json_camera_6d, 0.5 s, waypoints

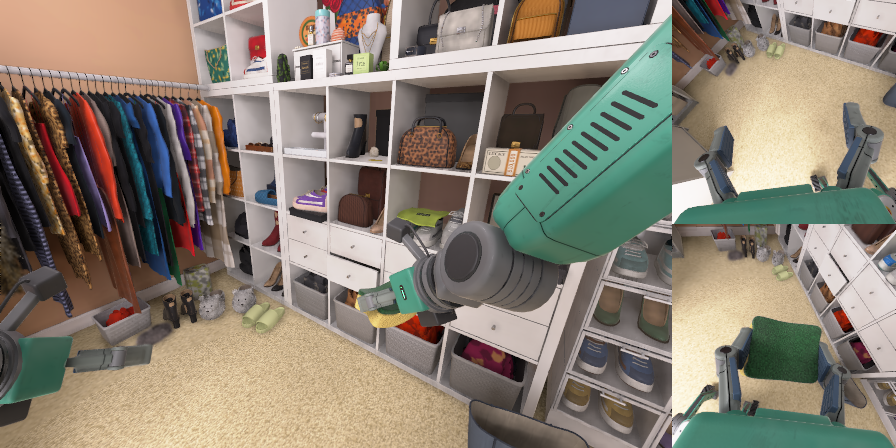R 82 119 456, -31 36 88, 91 -14 38, 71. L -316 173 367, -5 34 94, 100 -2 7, 116. Base. Head -14 20. Camera 420, 0 -94 -35
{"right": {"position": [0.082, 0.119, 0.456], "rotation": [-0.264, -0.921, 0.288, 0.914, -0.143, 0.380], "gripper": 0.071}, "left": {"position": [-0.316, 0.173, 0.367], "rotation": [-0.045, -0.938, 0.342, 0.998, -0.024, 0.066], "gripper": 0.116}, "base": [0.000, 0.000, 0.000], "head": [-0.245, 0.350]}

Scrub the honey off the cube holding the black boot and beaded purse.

{"right": {"position": [0.083, 0.119, 0.456], "rotation": [-0.263, -0.921, 0.287, 0.914, -0.143, 0.381], "gripper": 0.070}, "left": {"position": [-0.316, 0.173, 0.367], "rotation": [-0.045, -0.939, 0.341, 0.998, -0.024, 0.066], "gripper": 0.116}, "base": [0.133, 0.045, 0.012], "head": [-0.244, 0.350]}
